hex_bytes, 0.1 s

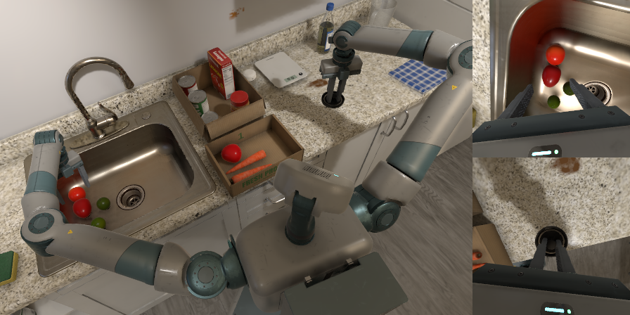R 299 836 866, 0 100 0, 100 0 9, 22. L -704 982 589, -12 98 -17, 59 21 78, 96. Base. Camera 1113, -7 81 59, 100 8 0

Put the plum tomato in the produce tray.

800800800800800800FEF80D7FA86D8008008003F6800800800
